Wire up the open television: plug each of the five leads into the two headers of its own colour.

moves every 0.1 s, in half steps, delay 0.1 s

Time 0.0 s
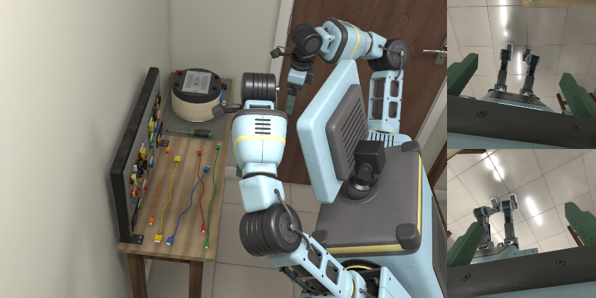C544 R570710522501600500532500595110e640677543 L528700444499600500533500595110e535682377

hold
B500499500
B501497501
B503493503
B504490504
B505486505
B506483506
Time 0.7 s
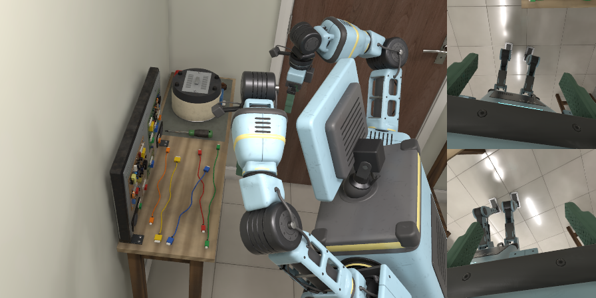C544 R569710524501600500532500595110e639677546 L528700446499600500532500595110e536682379

B508480507
B509477508
B510474509
B510472509
B511470510
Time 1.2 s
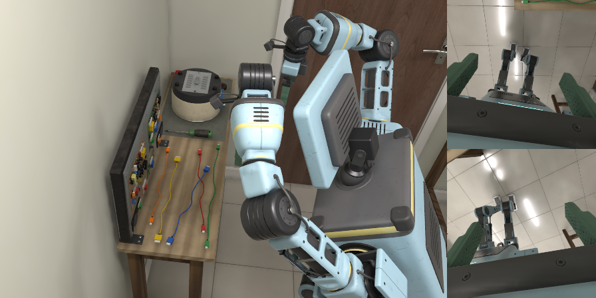C544 R566710534501600500529500596110e635677558 L527700455499600500529500596110e536682388

B512467511
B513465513
B514464513
B515463513
B515462513
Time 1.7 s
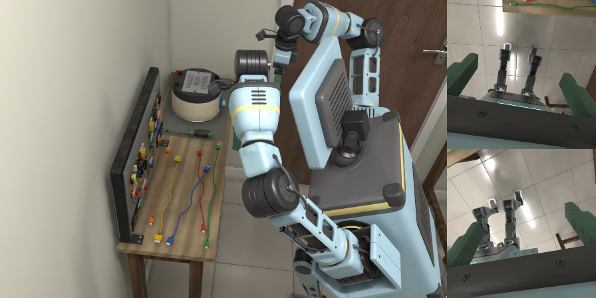C544 R561710551501600500525500597110e629677577 L525700470499600500525500597110e537682403

B515461514
B515461514
B515461514
B515460514
B514461513
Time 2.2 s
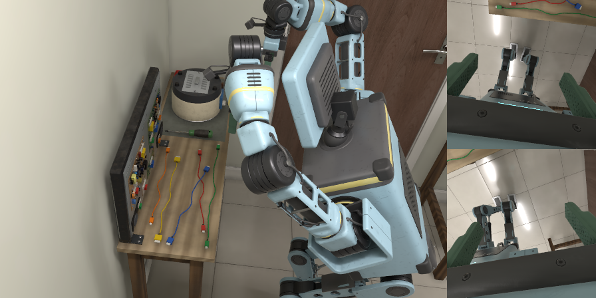C544 R553710569501600500520500598110e620677599 L522700486499600500520500598110e537682420

B514462513
B514463513
B514465513
B513466512
B512468511
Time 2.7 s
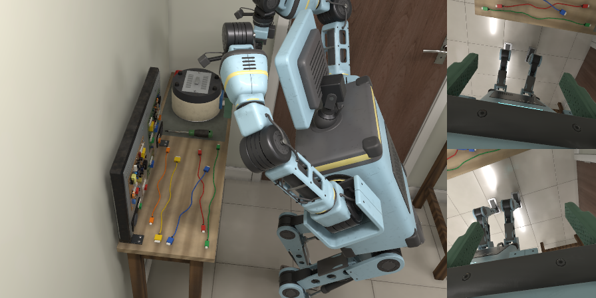C544 R545710586501600500515500599110e610677620 L518700502499600500515500599110e537682437

B511470510
B510473509
B510475509
B509478508
B507481507
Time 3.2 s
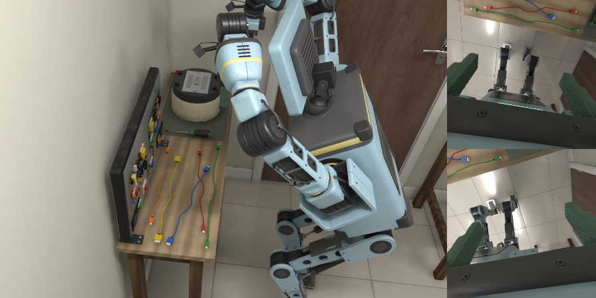C544 R538710600501600500511500599110e602677635 L514700514499600500512500599110e536682450

B506484505
B505487504
B503491503
B502494503
hold
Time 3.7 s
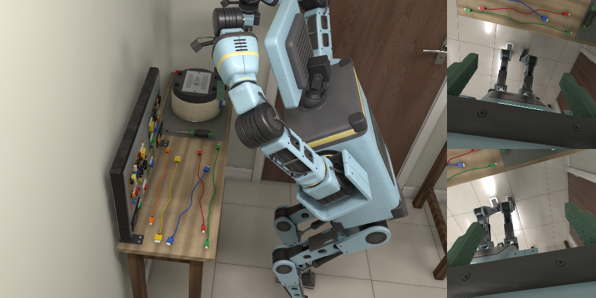C544 R535711606501600500509500600110e598677643 L512700521499600500510500600110e535682457

hold
hold
L497512493500500500460
L492526487500498500460
L482544476501492503460
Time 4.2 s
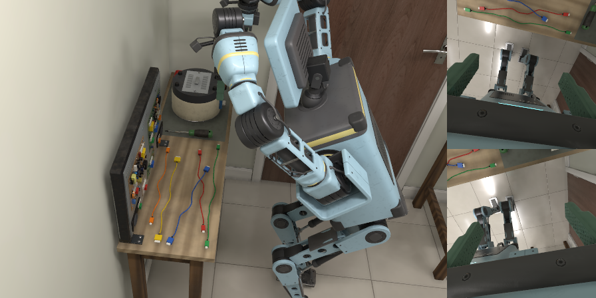C544 R534710607501600500509500600110e597677644 L512701520499600500510500600100e535682457

L477558466500484507460
L474568459501476510463
L473570461499468513500e499520442
L471570460499466513500e505516448
L473568461497466515500
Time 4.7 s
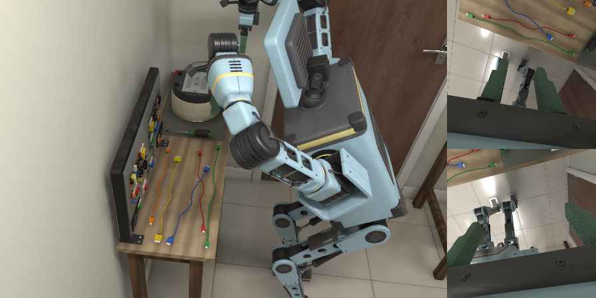C544 R534710606500600500509500600110e597677644 L506716512492600499492501600034e532688444

L472570458497464515500
L472570458496464514500e486538462
L473570457494466513500e485540469
L472572458494466513500
L472570458494464513500
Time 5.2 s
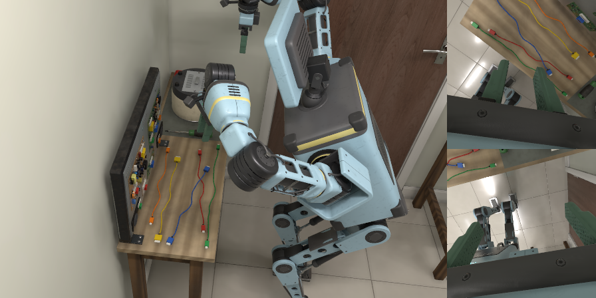C544 R534710607500600500509500600110e597677644 L499735501481598491461500592034e531696433

L475568458492464512500
L474568455491466513500
L473570457490466512500
L475570458491466511500e492520495
L476570456489466510500e491518499
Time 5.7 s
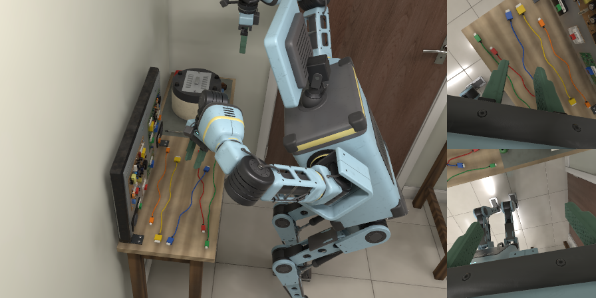C544 R534710607500600500509500600110e597677644 L491754489474594477433500574034e529703429

L477568454489464510500e488520504
L476568456487464508500
L476568456487466508500
L476570456488466507500
L478570457487466506500
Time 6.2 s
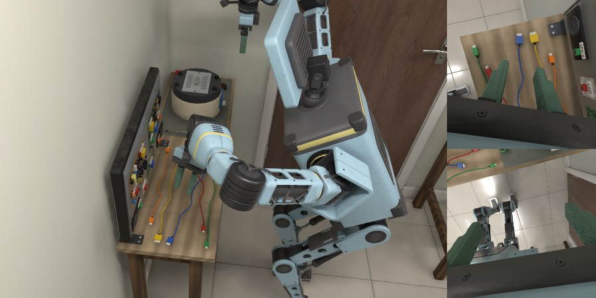C544 R534710607500600500509500600110e597677644 L485773477477588459413500549034e525709430

L478570457485466505500
L476574460485466505500
L472578465488468504500
L467580477491478503500e476542534
L467576488494488501500
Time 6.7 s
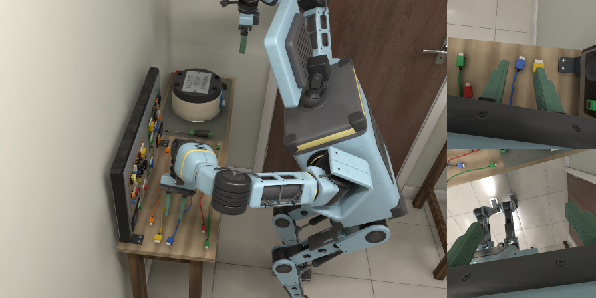C544 R534710607500600500509500600110e597677644 L478792466489581443402500519034e519720435

L473558497
L481538500500498500500
L489516502
hold
hold
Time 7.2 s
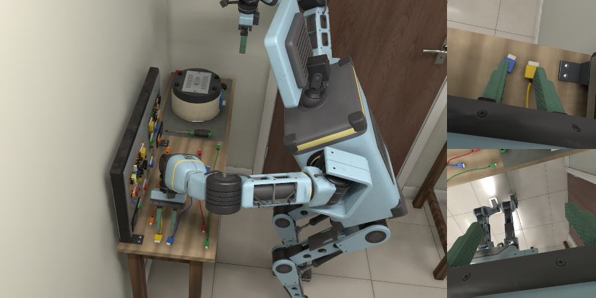C544 R534710607501600500509500600110e597677644 L472806465493580440401501513034e515728441

hold
hold
R501500503
R503500509500502500500
R504502519501506503500
R508504529500510504500
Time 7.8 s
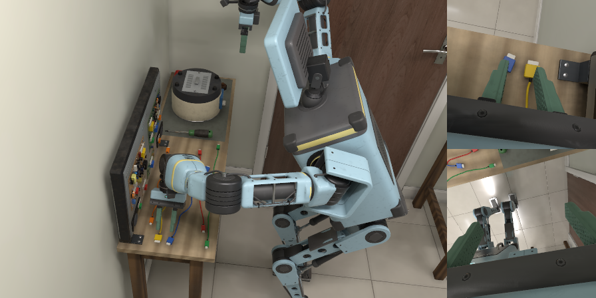C544 R535710608500600500510500599110e598677644 L472806465492580440401500513034e515728441

R511504538500512504500e528512516
R515506548500514504500e534514517
R518510552500516504500e537522524
R521516559498518503500e538530529
R521522564497520505500e541536532
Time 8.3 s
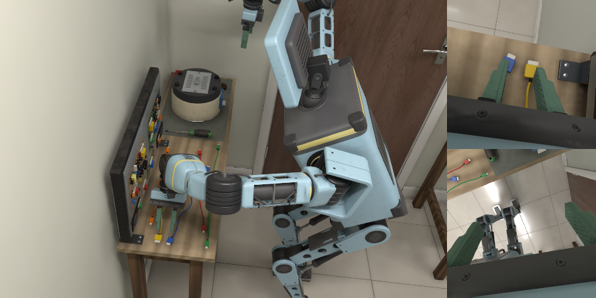C544 R538713620496600500523501597110e605681649 L472806465492580440401500513034e515728441

R524528566497520505500e543542533
R525534564495520504500e542548534
R525540561493520503500e539554535
R524548556493518503500e535562537
R521556549493516503500e529568536
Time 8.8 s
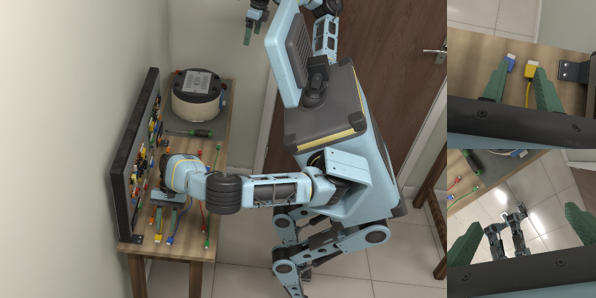C544 R545722636491600495540508591110e617694659 L472806465492580440401500513034e515728440

R516562539492514502500e522572533
R509568527492510502500e513576532
R501570517493506500500e502576530
R494570506493504500500e490576527
R487570494493500500500e479580525
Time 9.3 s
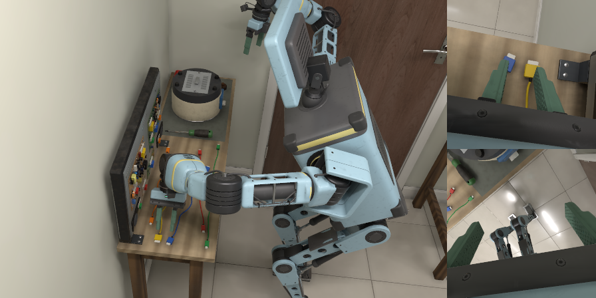C544 R547739644489599489548515586110e621714668 L472806465492580440401500513034e515728441

R481566481494496501500e470578521
R475560469497492501500e459568516
R468554461501490503500e449560512
R467548452502488504500e444558506
R465540447502486504500
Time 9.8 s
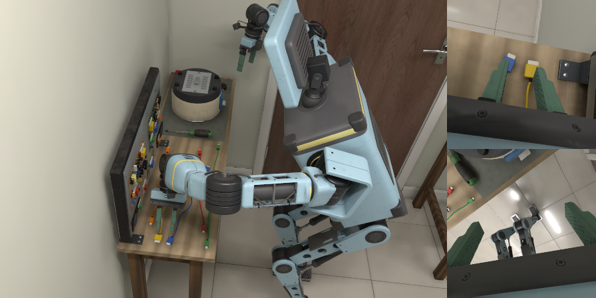C544 R540755637488598485543518588110e612733673 L472806465492580440401500513034e515728440

R466532445504484505500
R466526442507484507500e432532494
R469518442510484507500e453482496
R473512439512482508500e448480492
R473510439511482509500e441492488
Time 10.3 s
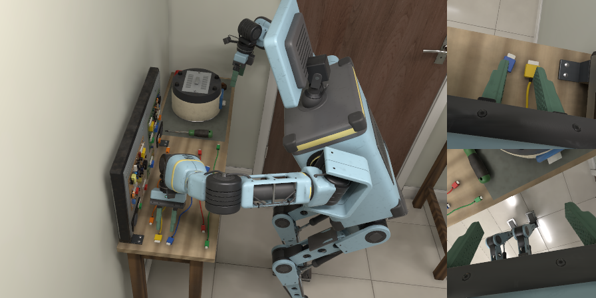C544 R532762622485598490529514595110e595743672 L472805465492580440401500513034e515728441

R477510447512484508500e444496487
R482504455512486508500e451490487
R486502460512488508500e455492488
R488500466509490508500e464494489
R490498472507490507500e468492487
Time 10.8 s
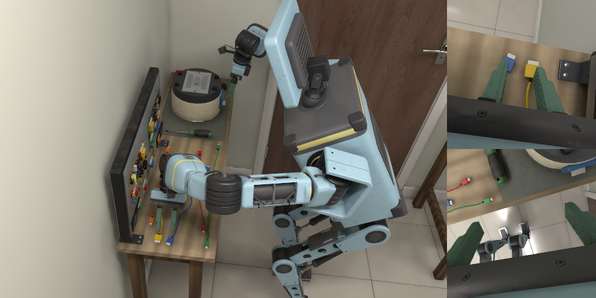C544 R526764609478598498515505599110e580741669 L472806465492580440401500513034e515728441

R492498478507492504500e477492492
R495498482507494504500e481488493
R496500488
R497498493502498501500
hold
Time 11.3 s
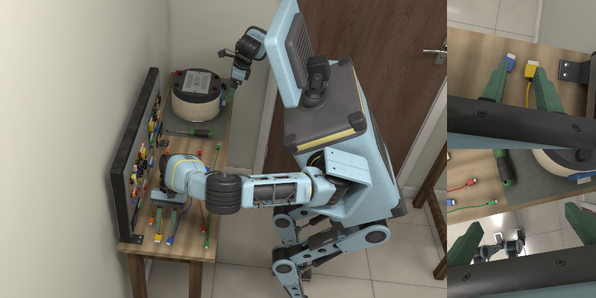C544 R525763604474597502510500600110e574739666 L472806465492580440401500513034e515728441

hold
R494506491499502502460
R484514480499504502460
R474520467501512503460
R466524461501522506460
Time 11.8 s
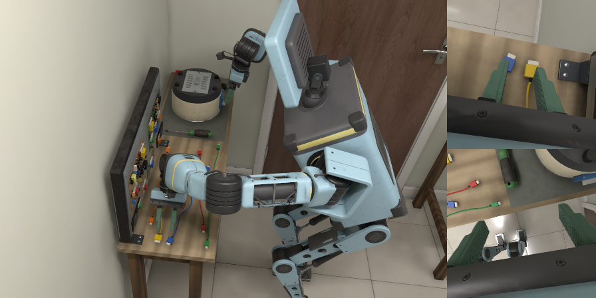C544 R522765602474596503512500599087e571740665 L472806465492580440401500513034e515728441

R463528457502530508460e442500465
R463528457502534508470e442486460
R463526457503536509500e443474459
R463526457503536509500e446466455
R463526457503536509500e444470447
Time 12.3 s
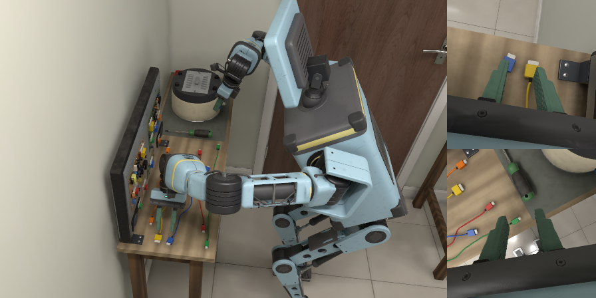C544 R513772590469594514540500592036e556738656 L472806465492580440401500513034e515728441

R465526458503538509500e444474443
R465526458506538509500e445470438
R465526458506536509500e448464433
R465526458506536509500e451474428
R467524459506538506500e455474426 Le498498499
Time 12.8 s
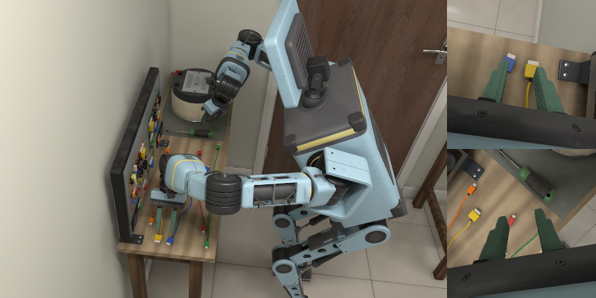C544 R503779579469590530569500573036e541730640 L472806465492580440401500513034e515728440

R467526459506538506500e458478421
R467528459508536505500e462482418
R467528459508536505500e464496415
R466528461508536505500e471498417
R469532463508536505500e475496413
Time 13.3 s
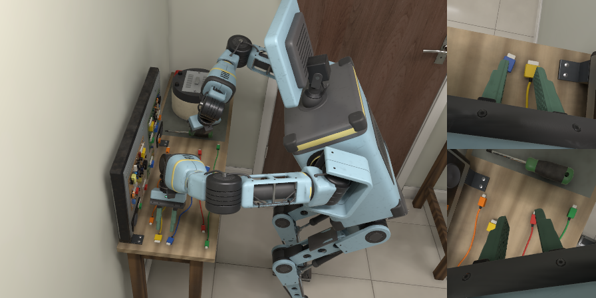C544 R494787568477586546590500544036e530725618 L472806465492580440401500513034e515728441

R468532465509536504500e479508415
R467536467508536503500
R466540471508534503500 L500500500
R465550480509530501500
R465554484506522502500
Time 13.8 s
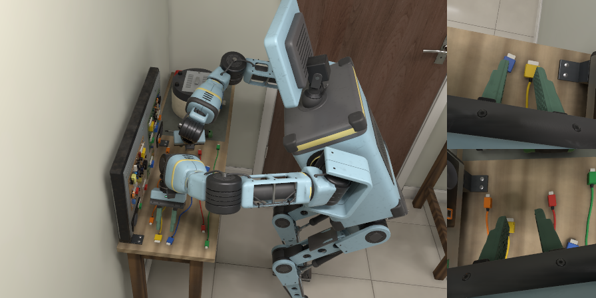C544 R485796560492581558599500513036e524730596 L472806465492580440401500513034e515728441

R472546492503510502500
R479534499502502501500
R489518502
hold
hold
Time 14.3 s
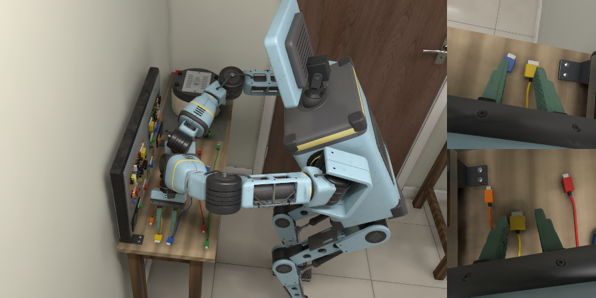C544 R479806558497580560600500505036e524740586 L472806465492580440401500513034e515728441

hold
R492510497 L493506500
R485520497500502500500 L487514499
R484532499 L478524498
R487536501500502500500 L471530498
R494534498 L477532499
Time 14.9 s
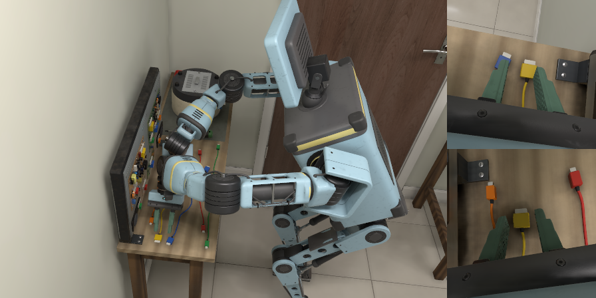C544 R477809558497580560600500504036e524743583 L470808464492580440401500513034e515730442

R498526499 L488528500
R500514500 L498524499
L500520500501502503500
L500512500
L500504500500500500500
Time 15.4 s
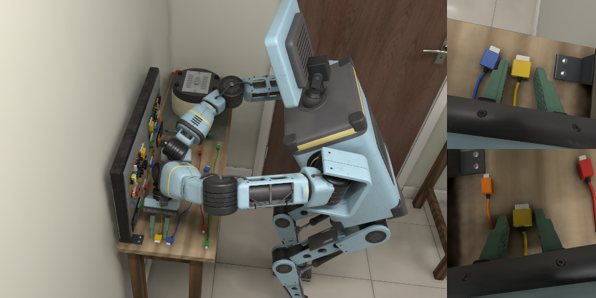C544 R476814558497580560600500504035e524747581 L466815464492580440401500514034e514735445

R500504500498500499464 L500504500500500500465
hold
hold
hold
hold
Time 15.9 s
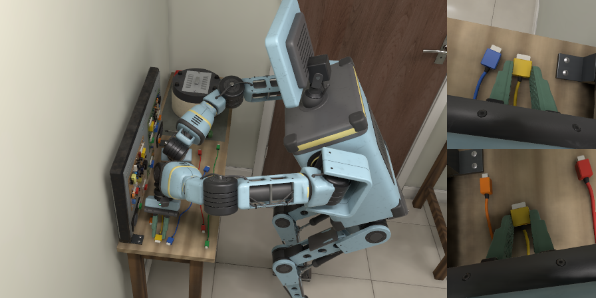C544 R476814558498580560600500504023e524747581 L467815464491580440401500514023e514735445

hold
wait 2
R504490500e497484505 L502492497
R509476501 L508476495
R516458501500490500500 L517456496500510500500
R519448500500480500500 L519448500500520500500
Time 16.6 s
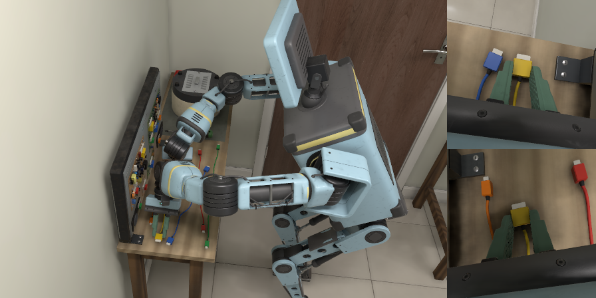C544 R477811558497580560600500505023e524744583 L468812464491580441401499515023e514733443

R514450500500472500500 L516450501498530499500
R510458499500466500500 L509458501498536499500
R507462500502464501500e504454531 L506464502500538500500
R506460499502464501500 L504464505499538502500
R503462495500464500500 L505462510497538501500
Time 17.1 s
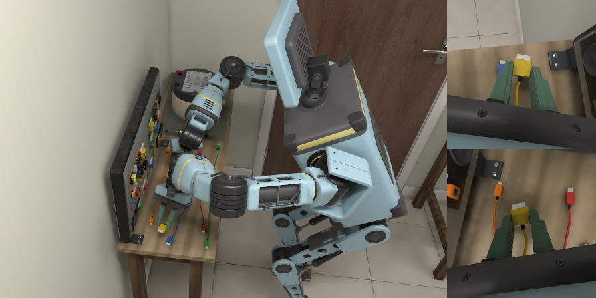C544 R481799558479580557594501534023e524732592 L471800465473580446410499544023e518724434

R503462492500464500500 L506462516498540499500e519466479
R500462488500464500500 L506462520500540500500
R502462482502462501500 L505462525500538500500e517486473
R501462479502464501500 L505462529500538500500e515498474
R500460478500464500500 L504462531499538502500e514494478
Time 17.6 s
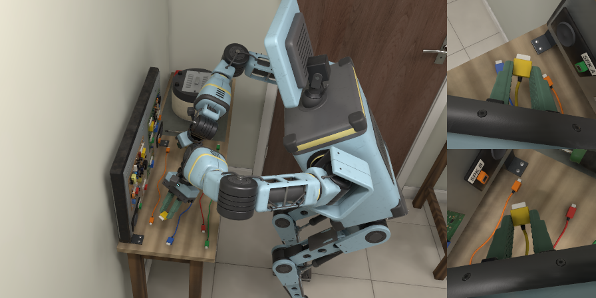C544 R482789555461579547577501564023e526723599 L473790470455579458432500573023e523717428

R497460475500464500500 L503460535499540502500e514484485
R499460473500464500500 L506462539500540500500
R498460470500462500500 L506462542500538500500
R498462470499462502500 L507462545500538500500
R496462469501464503500e511472512 L506460547500538500500
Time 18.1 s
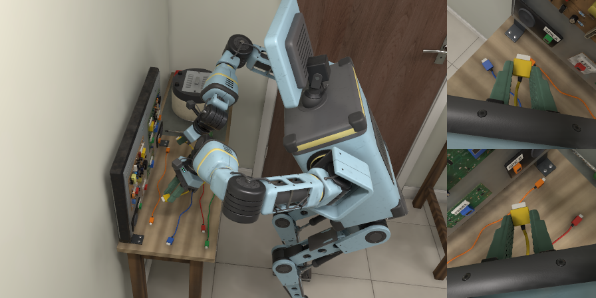C544 R481778548447579531551500586023e528716603 L474780480443578477462500593023e527713424

R497460467502464501500 L507462545500540500500e510494488
R497460467500464500500 L505462544502540501500e508506484
R496460469499464502500 L502462544502538501500e507504485
R491454473499466502500 L498454547501536503500
R486444474500470500500 L495444549499532502500
